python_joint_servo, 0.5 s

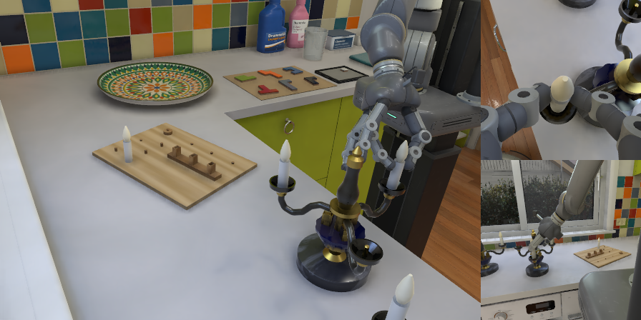R joints -37 1 -7 142 85 30 -44, 402 341 212, 26 66 -71, 95 -31 6, 16, tips 0 -21 175, 30 95 177, 0 18 177, -30 94 176. Torso joints 835. Camera 1015 836 609, -40 -76 -50, -90 44 5
arm.servo_j([-0.652, 0.012, -0.120, 2.484, 1.491, 0.519, -0.776])
arm.gripper.move(0.016)
arm.move_thumb(0.000, -0.021, 0.175)
arm.move_index(0.030, 0.095, 0.177)
arm.move_middle(0.000, 0.018, 0.177)
arm.move_ring(-0.030, 0.094, 0.176)
torso.move(0.835)

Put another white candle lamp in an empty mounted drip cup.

arm.servo_j([-0.651, 0.031, -0.118, 2.492, 1.554, 0.524, -0.846])
arm.gripper.move(0.001)
arm.move_thumb(0.000, -0.012, 0.172)
arm.move_middle(0.000, 0.003, 0.171)
arm.move_ring(-0.030, 0.095, 0.176)
